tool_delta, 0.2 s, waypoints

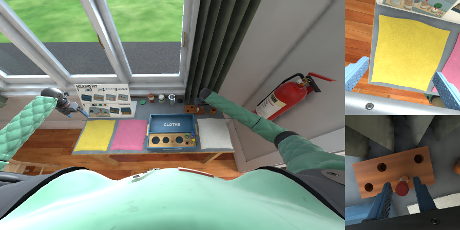R 231 801 601, -1 97 26, 100 0 1, 36. L -662 689 432, 0 100 0, 100 0 0, 110. Base. Head 0 57. Camera 902, 0 84 54, 100 0 0

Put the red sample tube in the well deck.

R500500500500500500494 L500500500500500500500 B500500500 E500500
